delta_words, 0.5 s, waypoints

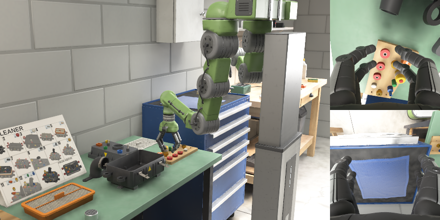R 354 323 2292, 0 100 0, -56 0 -83, 126, tips 18 -74 147, 18 74 147, -18 74 147, -18 -74 147. L 22 621 1807, 0 100 0, -95 0 32, 36, tips 18 26 146, 18 -26 146, -18 -26 146, -18 26 146. Base. Camera 1480, 0 23 97, 100 -1 0

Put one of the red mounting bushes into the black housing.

R right 0 tipaway 0i500500500m500500500 L down 48 away 3 tipaway 0 open 1t500501500i500499500m500499500r500501500 B500500500
